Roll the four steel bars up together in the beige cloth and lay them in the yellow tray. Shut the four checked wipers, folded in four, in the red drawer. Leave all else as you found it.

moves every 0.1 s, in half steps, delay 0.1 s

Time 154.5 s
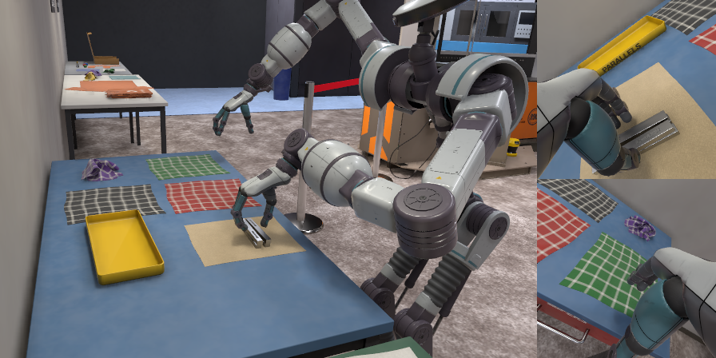C520 R472620719501600500407501464119t521486652i530630654m506630655e574485737 L495642544495600498593506536044t521474653i530410655m505409654e580597453

L535484475500526500500
L543488469500532500500
L546490467500534500500e575464442
L546490467502536499500
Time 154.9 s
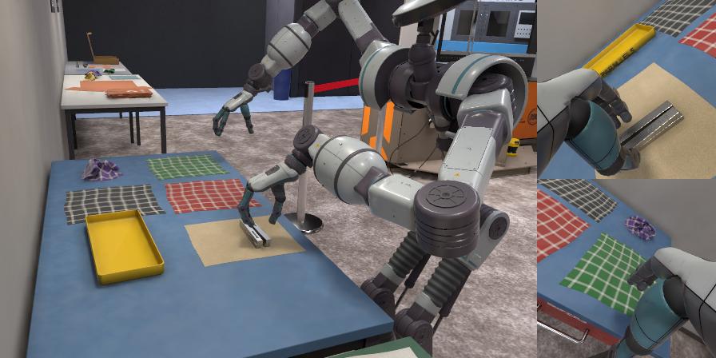C520 R472620719501600500407501464119t521486652i530630654m506630655e574485737 L503638538495600498598506517044t521474653i530410655m505409654e593591442

L547492469502534499500
L547496469502534499500
L548502471502532499500
L549510472502532499500
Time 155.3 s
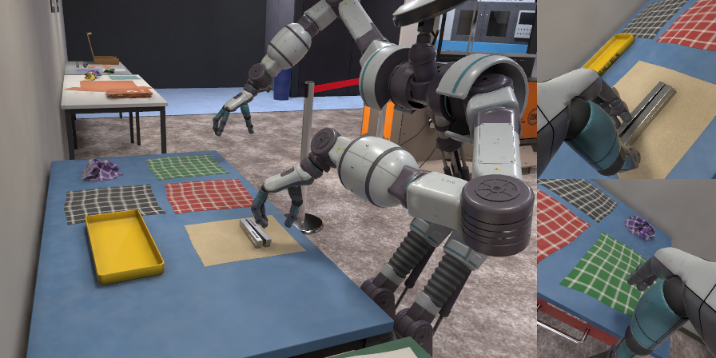C520 R472620719501600500407501464119t521486652i530630654m506630655e574485737 L514637531494600500599505489044t521474653i530410655m505409654e610584433

L550516474502530499500
L550516474502530499500
L537512480500522500500
hold
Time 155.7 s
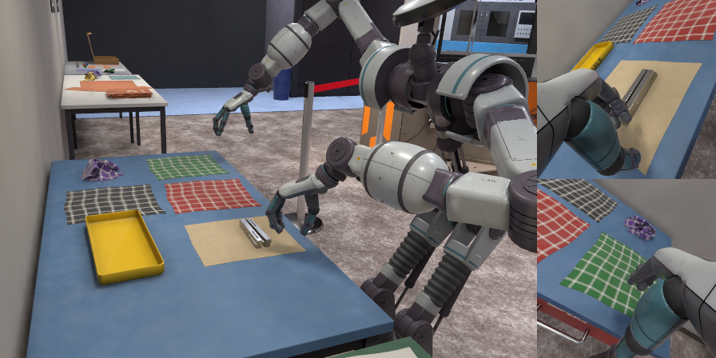C520 R472620719501600500407501464119t521486652i530630654m506630655e574485737 L524640526494600501595506469044t521474653i530410655m505409654e626579429

L502504499501502497500
hold
hold
hold
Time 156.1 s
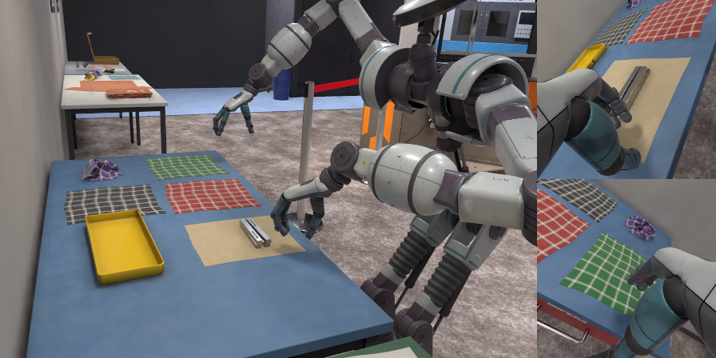C520 R471620719501600500407501464119t521486652i530630654m506630655e574485737 L524640526495600502595505468044t521474653i530410655m505409654e626579428

hold
R499500498
R497504495499500503500 L500500500
R495506489497500504500
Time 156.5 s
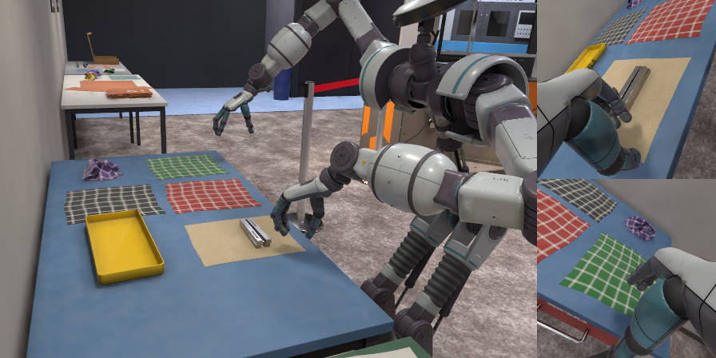C520 R471620718500600500407500464119t521486652i530630654m506630655e574486737 L524640526495600502595505468044t521474653i530410655m505409654e626579428

R495508485496500506500
R493508481495500509500
R491510476494498510500
R488512470494498510500
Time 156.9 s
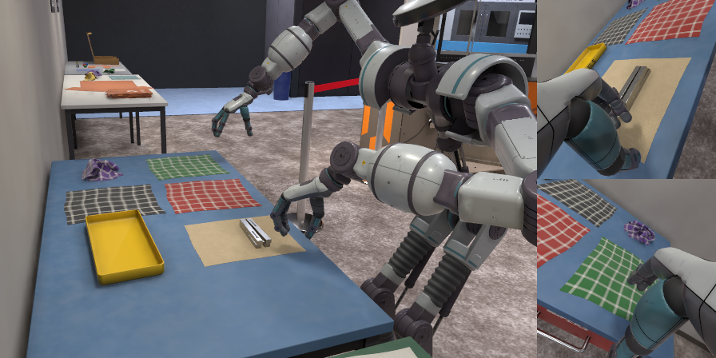C520 R470622715496600497407495464119t521486652i530630654m506630655e576491742 L524640526495600502595505468044t521474653i530410655m505409654e626579428

R486514465494500510500
R485514459493500512500
R485516454493498512500
R484514448493498512500
